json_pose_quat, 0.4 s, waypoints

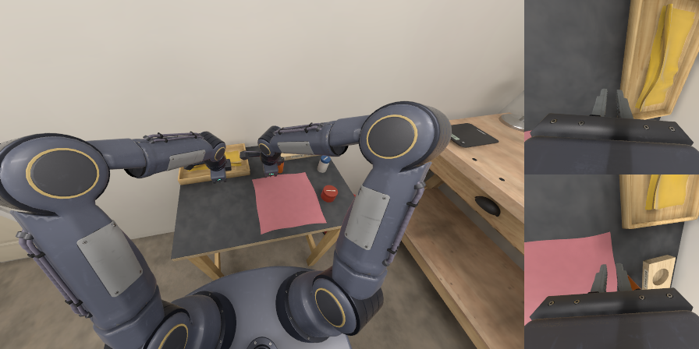R 509 -112 72, 29 1 -96, 96 0 29, 16. L 514 68 73, 29 0 -96, 96 0 29, 16. Base. Head -10 50. Camera 49 -13 618, 63 -11 -77, -17 -98 0
{"right": {"position": [0.509, -0.112, 0.072], "rotation": [0.103, 0.700, 0.698, 0.108], "gripper": 0.016}, "left": {"position": [0.514, 0.068, 0.073], "rotation": [0.103, 0.699, 0.700, 0.105], "gripper": 0.016}, "base": [0.000, 0.000, 0.000], "head": [-0.174, 0.873]}

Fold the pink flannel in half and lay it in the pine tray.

{"right": {"position": [0.423, -0.242, 0.054], "rotation": [0.003, 0.711, 0.703, 0.006]}, "left": {"position": [0.425, -0.062, 0.054], "rotation": [0.006, 0.712, 0.703, 0.005]}, "head": [-0.171, 0.873]}
